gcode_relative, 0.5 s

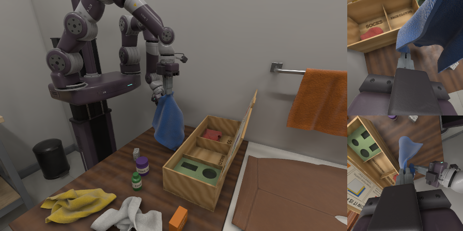R 430 24 330, 0 0 -100, -96 26 0, 4. L 399 105 184, 63 -16 -76, -42 -89 -17, 3. Base. Camera 813 -585 532, -46 79 -41, 87 50 -1

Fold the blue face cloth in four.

T1 G91 G1 X-9.7 Y0.4 Z-10.0 A0.3 B-0.4 C15.1 S0.0
T2 G91 G1 X-6.7 Y24.2 Z15.5 A8.5 B5.0 C-6.2 S0.0
